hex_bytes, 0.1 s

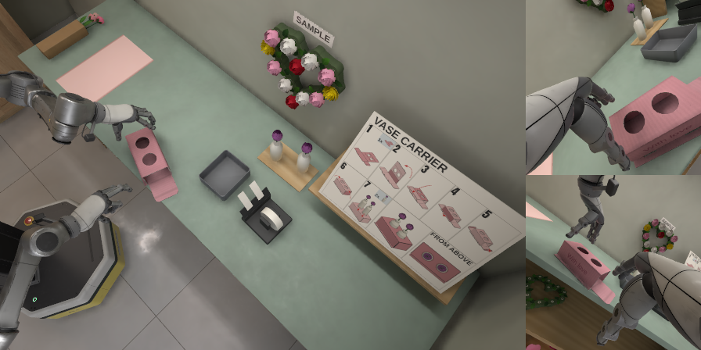R -459 1031 356, 28 91 32, 60 -43 68, 104, tips 9 -10 133, 26 112 135, 7 113 135, -11 44 71. L -431 1026 614, 4 100 3, -88 5 -47, 104, tips 9 10 133, 25 -108 136, 7 -112 136, -12 -113 132. Base. Camera 1930, 0 91 40, 100 0 0

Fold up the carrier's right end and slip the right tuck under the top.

7E67707EA7B98107BC0008008008008008008008008008008008008008C280182C800800800000800800800800800800800800800800800800800800800
